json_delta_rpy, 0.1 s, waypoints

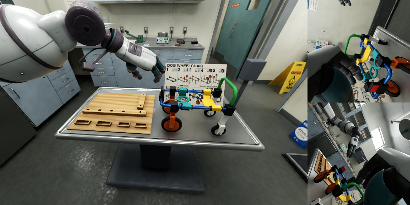R 521 -538 302, 58 47 -67, 3 81 59, 46, tips 21 25 154, 29 91 154, 6 91 154. L 703 54 323, 63 -8 -77, 9 100 -3, 49, tips 21 -23 153, 34 -93 155, 9 -93 155. Base. Head 3 36. Camera 261 5 512, 81 4 -59, 5 -100 0

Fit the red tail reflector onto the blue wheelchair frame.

{"right": {"position": {"x": 0.5, "y": -0.4, "z": -0.4}, "rotation": {"roll": -0.1, "pitch": 0.2, "yaw": 0.0}, "grip": 0.39, "thumb": {"thumb_x": -0.1, "thumb_y": 0.1, "thumb_z": 0.0}, "index": {"index_x": 0.0, "index_y": -0.1, "index_z": 0.0}, "middle": {"middle_x": 0.0, "middle_y": 0.9, "middle_z": -0.7}}, "left": {"position": {"x": -1.4, "y": 2.5, "z": 2.4}, "rotation": {"roll": 0.2, "pitch": 0.4, "yaw": 0.0}, "grip": 0.42, "thumb": {"thumb_x": 0.1, "thumb_y": 0.5, "thumb_z": 0.0}, "index": {"index_x": 0.0, "index_y": -0.2, "index_z": 0.0}, "middle": {"middle_x": 0.0, "middle_y": 0.1, "middle_z": 0.0}}, "base": {"forward": 0.1, "left": -0.1, "turn_left": 0.0}, "head": {"pan": -0.2, "tilt": 0.1}}
